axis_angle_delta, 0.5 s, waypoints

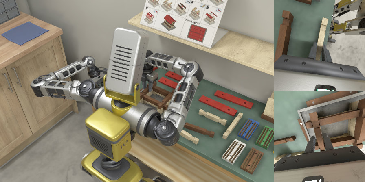R 361 112 85, 0 0 -100, 0 -100 0, 28. L 238 327 24, -1 -47 -88, -100 1 0, 17. Base. Camera -650 -665 1198, 57 48 -66, 62 -79 -4

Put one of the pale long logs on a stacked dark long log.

right position: 0.5 -3.1 2.5
left position: 0.7 -3.8 4.4; rotation: -0.73 0.20 -0.66 1.9; gripper: 0.0
base: 0.0 0.0 0.0
